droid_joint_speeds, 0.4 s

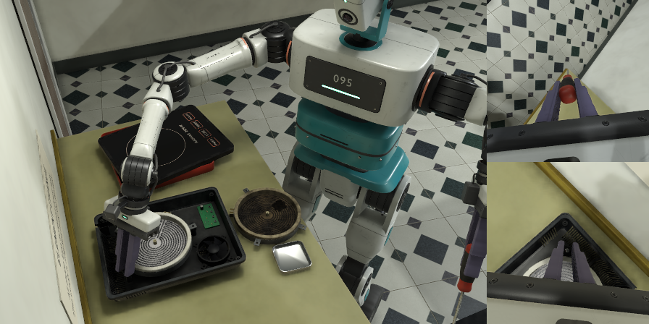R joints 81 34 -89 62 -105 63 29, 685 -268 69, 38 1 -93, 4 -100 0, 16. L joints 122 88 -97 129 -97 94 146, 410 403 272, 45 14 -88, 85 25 47, 27. Torso joints 361. Base. Camera 1101 338 1035, -62 -40 -68, -55 84 0

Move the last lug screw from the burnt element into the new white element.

[0.19, 0.15, -0.05, 0.39, 0.04, 0.29, -0.55, 0.87, 0.00, 0.00, 0.00, 0.00, 0.00, 0.00, 0.00, 1.00, 0.000, 0.000, 0.000, 0.000]
